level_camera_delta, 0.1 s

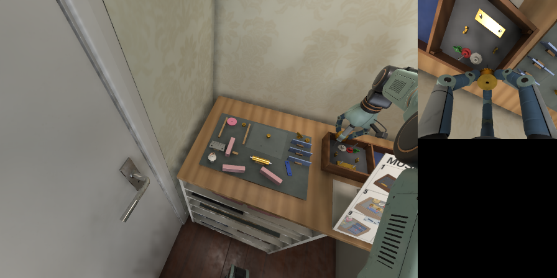R 522 598 440, 0 100 -1, -95 1 31, 31, tips 0 -23 146, 20 11 146, -21 12 146. Base. Camera 699, 0 82 58, 100 0 0

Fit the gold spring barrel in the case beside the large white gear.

R500504499499500500485t500510496i487492494m513493494 B500500500
